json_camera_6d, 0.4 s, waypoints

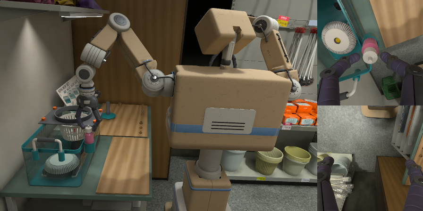R 360 -222 1285, -7 93 36, -100 -5 -8, 126, tips 0 -74 146, 0 74 147. L -295 91 955, -7 93 36, 95 17 -26, 36, tips 0 27 146, 0 -26 147. Base. Camera 711, 7 -93 -37
{"right": {"position": [0.360, -0.222, 1.285], "rotation": [0.054, 0.368, -0.928, -0.996, -0.046, -0.077], "gripper": 0.126, "thumb": [0.000, -0.074, 0.146], "index": [0.000, 0.074, 0.147]}, "left": {"position": [-0.295, 0.091, 0.955], "rotation": [0.304, -0.326, 0.895, 0.950, 0.173, -0.259], "gripper": 0.036, "thumb": [0.000, 0.027, 0.146], "index": [0.000, -0.026, 0.147]}, "base": [0.000, 0.000, 0.000]}

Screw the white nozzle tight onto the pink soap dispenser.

{"right": {"position": [0.360, -0.222, 1.284], "rotation": [0.054, 0.368, -0.928, -0.996, -0.046, -0.077], "gripper": 0.126, "thumb": [0.000, -0.074, 0.146], "index": [0.000, 0.074, 0.147]}, "left": {"position": [-0.295, 0.090, 0.954], "rotation": [0.258, -0.334, 0.907, 0.963, 0.159, -0.215], "gripper": 0.036, "thumb": [0.000, 0.027, 0.146], "index": [0.000, -0.026, 0.147]}, "base": [0.000, 0.000, 0.000]}
